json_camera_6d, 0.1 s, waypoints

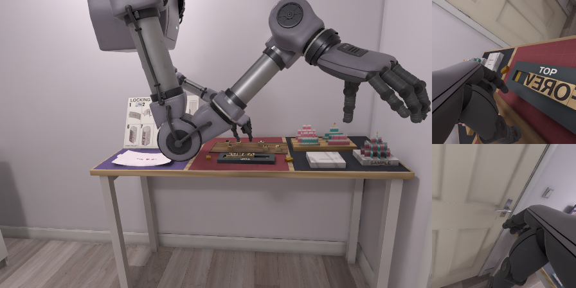R 283 -53 485, 38 89 25, 60 -3 -80, 96, tips 15 -12 123, 26 105 124, 5 106 125, -16 106 122, -40 102 103. L 135 -29 1344, 32 84 44, -77 -4 63, 39, tips 15 -9 124, 24 -84 126, 5 -43 74, -11 -40 66, -27 -38 59. Base. Camera 462, -6 -95 -29
{"right": {"position": [0.283, -0.053, 0.485], "rotation": [0.703, -0.453, 0.548, 0.603, -0.029, -0.797], "gripper": 0.096, "thumb": [0.015, -0.012, 0.123], "index": [0.026, 0.105, 0.124], "middle": [0.005, 0.106, 0.125], "ring": [-0.016, 0.106, 0.122], "little": [-0.040, 0.102, 0.103]}, "left": {"position": [0.135, -0.029, 1.344], "rotation": [-0.551, 0.540, -0.637, -0.773, -0.042, 0.633], "gripper": 0.039, "thumb": [0.015, -0.009, 0.124], "index": [0.024, -0.084, 0.126], "middle": [0.005, -0.043, 0.074], "ring": [-0.011, -0.040, 0.066], "little": [-0.027, -0.038, 0.059]}, "base": [0.000, 0.000, 0.000]}

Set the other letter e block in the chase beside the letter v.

{"right": {"position": [0.283, -0.052, 0.485], "rotation": [0.704, -0.452, 0.548, 0.602, -0.030, -0.798], "gripper": 0.096, "thumb": [0.015, -0.012, 0.123], "index": [0.026, 0.105, 0.124], "middle": [0.005, 0.106, 0.125], "ring": [-0.016, 0.106, 0.122], "little": [-0.040, 0.102, 0.103]}, "left": {"position": [0.128, -0.035, 1.366], "rotation": [-0.270, 0.580, -0.768, -0.930, 0.048, 0.364], "gripper": 0.039, "thumb": [0.015, -0.009, 0.124], "index": [0.024, -0.083, 0.126], "middle": [0.005, -0.043, 0.074], "ring": [-0.012, -0.040, 0.065], "little": [-0.027, -0.038, 0.058]}, "base": [0.000, 0.000, -0.001]}
